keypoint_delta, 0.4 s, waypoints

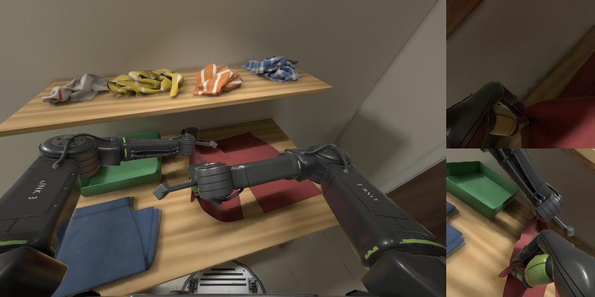R -91 448 245, -13 99 -4, -33 0 95, 0, tips 14 35 125, 22 49 125, 4 50 126, -12 47 122, -27 49 109. L -143 525 557, -10 92 38, 2 39 -92, 1, tips 15 -38 125, 21 -54 126, 5 -54 126, -12 -47 122, -28 -49 109. Base. Head 0 46. Camera 605, 0 72 69, 100 0 0

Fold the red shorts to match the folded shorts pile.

R538477511488498496489498497t506539480i497479489m500487493r500501500l500501500 L514491497491492518491494508t505461479i499523490m500511494r500499500l500499500 B500500500
